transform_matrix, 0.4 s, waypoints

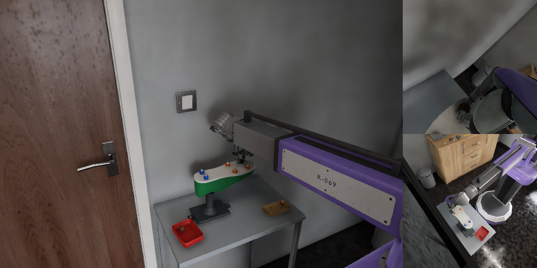R 745 -69 204, 0 0 -100, 21 -98 0, 0, tips 19 36 122, 16 62 122, 7 32 71, -8 28 65, -17 31 56. Base. Camera -53 488 755, 83 -39 -41, -43 -90 -2
matrix: 0.977 0.213 -0.002 0.745 0.213 -0.977 0.003 -0.069 -0.002 -0.004 -1.000 0.204; gripper: 0.000; thumb: 0.019 0.036 0.122; index: 0.016 0.062 0.122; middle: 0.007 0.032 0.071; ring: -0.008 0.028 0.065; little: -0.017 0.031 0.056
base: 0.000 0.000 0.000

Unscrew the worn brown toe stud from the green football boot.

matrix: 0.857 0.515 0.003 0.746 0.515 -0.857 -0.001 -0.070 0.002 0.002 -1.000 0.202; thumb: 0.019 0.070 0.104; index: 0.022 0.028 0.107; middle: 0.007 0.033 0.070; ring: -0.009 0.029 0.063; little: -0.017 0.031 0.057
